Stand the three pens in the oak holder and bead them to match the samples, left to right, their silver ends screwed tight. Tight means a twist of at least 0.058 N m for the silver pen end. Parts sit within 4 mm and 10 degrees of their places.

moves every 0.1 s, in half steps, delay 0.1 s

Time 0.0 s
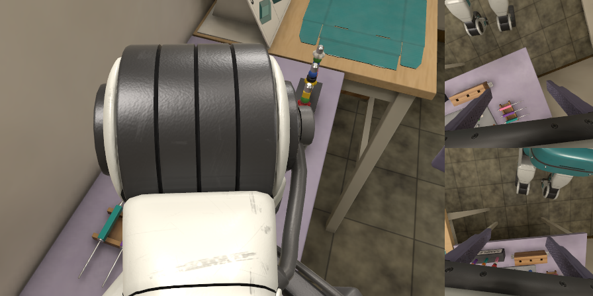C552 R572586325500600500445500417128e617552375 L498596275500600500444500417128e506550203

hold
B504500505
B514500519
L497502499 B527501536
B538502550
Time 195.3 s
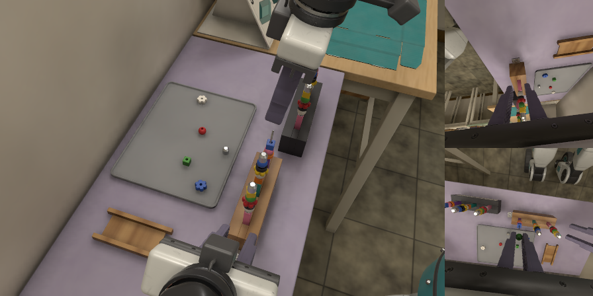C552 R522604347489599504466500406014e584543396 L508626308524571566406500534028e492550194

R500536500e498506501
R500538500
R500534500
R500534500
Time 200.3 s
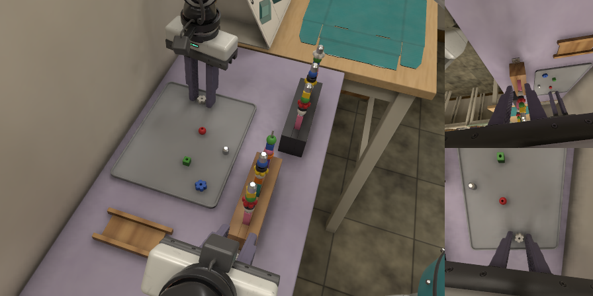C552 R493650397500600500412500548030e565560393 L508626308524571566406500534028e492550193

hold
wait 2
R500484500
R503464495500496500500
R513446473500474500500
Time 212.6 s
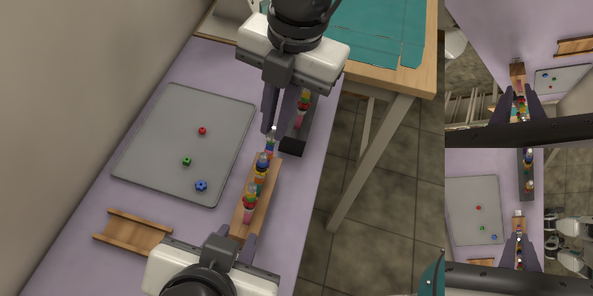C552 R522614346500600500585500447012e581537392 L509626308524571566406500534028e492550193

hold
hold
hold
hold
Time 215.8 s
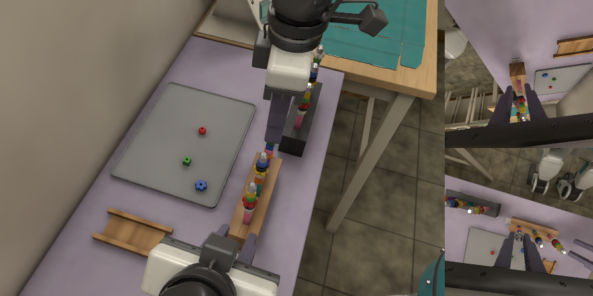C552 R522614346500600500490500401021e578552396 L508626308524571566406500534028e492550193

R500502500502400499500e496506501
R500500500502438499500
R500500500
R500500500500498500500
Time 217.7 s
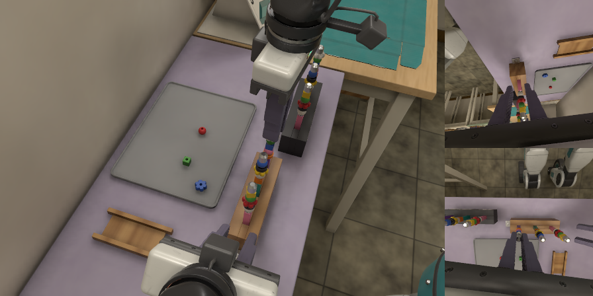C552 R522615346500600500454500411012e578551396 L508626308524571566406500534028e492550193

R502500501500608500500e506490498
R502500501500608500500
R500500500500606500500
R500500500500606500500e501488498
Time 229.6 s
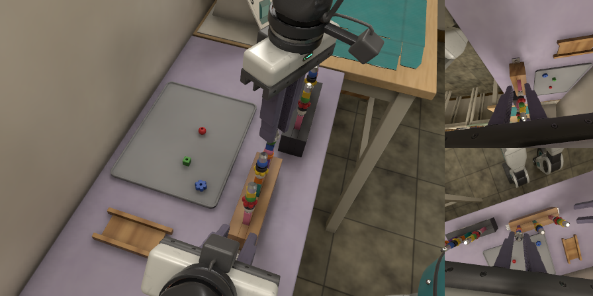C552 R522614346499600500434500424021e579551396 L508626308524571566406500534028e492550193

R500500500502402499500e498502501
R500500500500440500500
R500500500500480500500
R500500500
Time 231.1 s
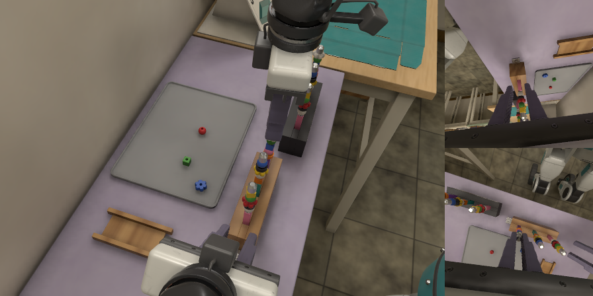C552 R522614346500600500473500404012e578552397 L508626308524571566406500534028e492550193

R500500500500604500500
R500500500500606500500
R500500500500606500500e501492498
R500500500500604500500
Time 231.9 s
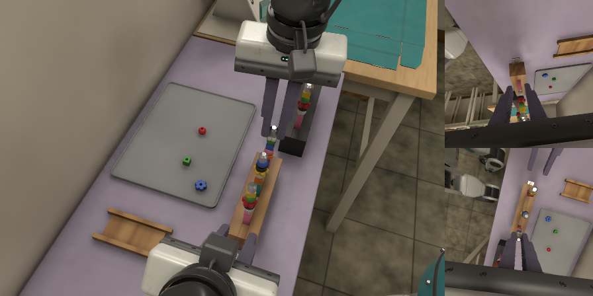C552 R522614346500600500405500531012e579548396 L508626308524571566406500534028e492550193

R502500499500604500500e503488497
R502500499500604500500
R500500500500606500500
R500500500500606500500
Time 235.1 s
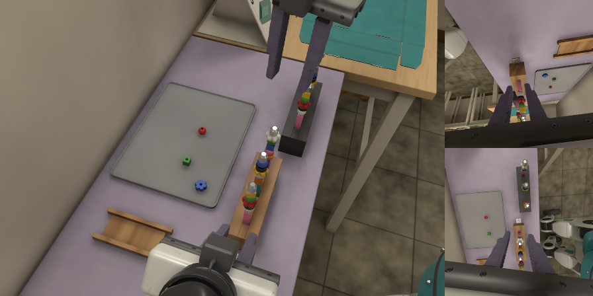C552 R527597358500600499584500446040e592538395 L509626308524571566406500534028e492550193

R503496512
hold
hold
hold
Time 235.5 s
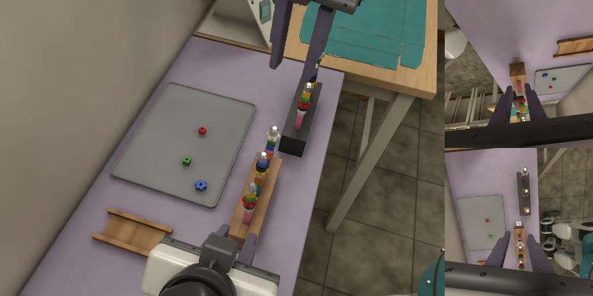C552 R528596360500600499584500446040e594539395 L508626308524571566406501534028e492550193

hold
hold
hold
hold
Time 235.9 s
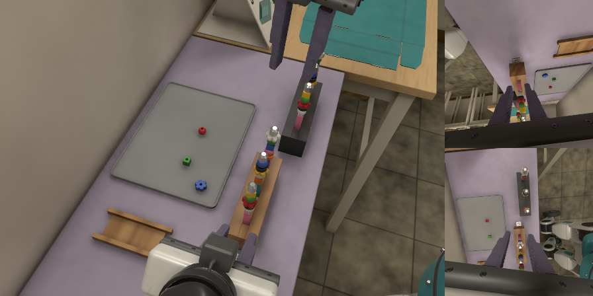C552 R528596360500600500584500446040e593539395 L508626308524571566406500534028e492550194

hold
hold
hold
hold
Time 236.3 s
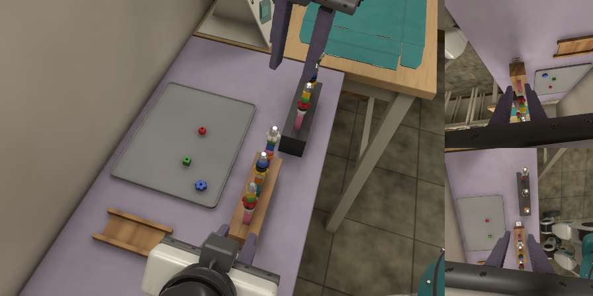C552 R528596360500600500584500446040e593539395 L508626308524571566406500534028e492550194

done
